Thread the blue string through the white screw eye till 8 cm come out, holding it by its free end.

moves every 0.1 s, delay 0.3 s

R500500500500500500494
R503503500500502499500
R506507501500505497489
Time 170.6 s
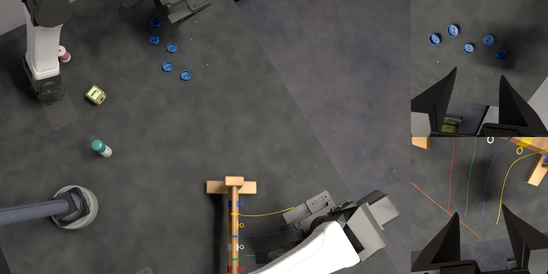C578 R545720244498600500453499588075 L475721374499600498452501588075

R511512504500509495500
R517516506501513493486
R521520509502515491500
R522526510502516490493
R521532510502516491500
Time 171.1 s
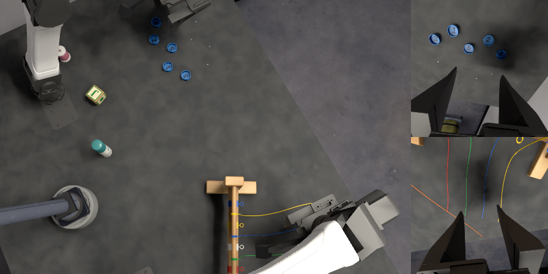C578 R548722246503600501459501591047 L475721374499600498452501588075

R520536509501515491497
R517534507501512493500
R512529504500509495500
R506520503500506498500
hold
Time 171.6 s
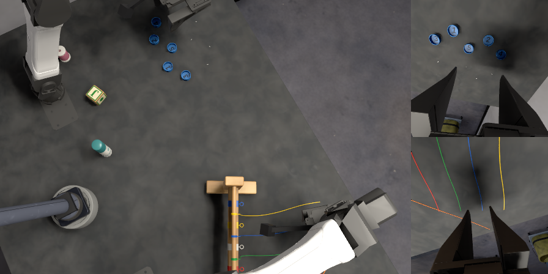C578 R558733251520598503481501598034 L475721374499600498452501588075

R500509500
hold
hold
R500511498500500501500
R501518497501500501483
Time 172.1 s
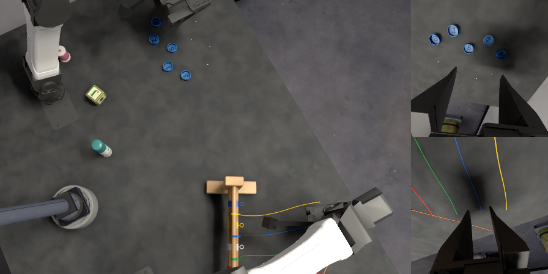C578 R561738252524597503488500599034 L475721373499600498452501588075

R501522498502499502500
R501522497
R501518497
R499514498
R499512498
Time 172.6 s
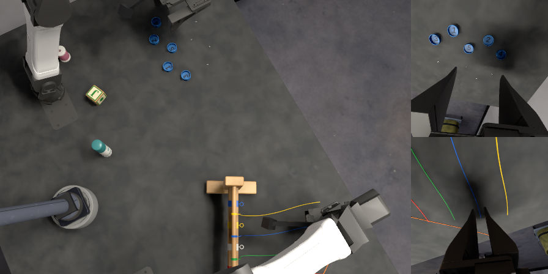C578 R561743252523597505487498599017 L475721374499600498452501588075

R499513498
R499512498
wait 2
R499515499500500501500
R499518500500500500483
hold
R500519500
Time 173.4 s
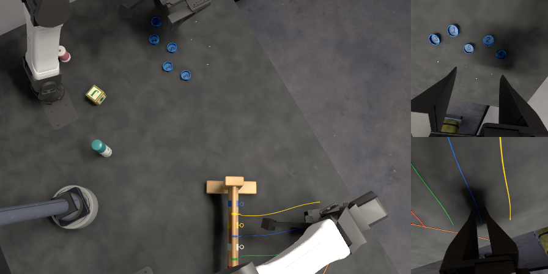C578 R562746252523597505487498599017 L475721374499600498452501588075

hold
R498517502 L501500499500501499500
R498508501501503504500 L506499492499505497500
R499499499501508507500 L513498484498509493500
R497492500502512509500 L519497474497514489500
R499486500503515508500 L522495468497516487500
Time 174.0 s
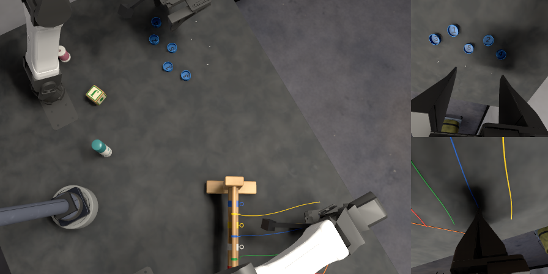C578 R562746252525597505487498599000 L475721373499600498453501588075

R497482500503517508500 L524493465497517486500
R494481500503518508500 L526493464497518486500
R490479499503519508500 L526494464497518486500
R488476498503519508500 L525495464496517486500
R488474498504518507500 L523494464496517487500
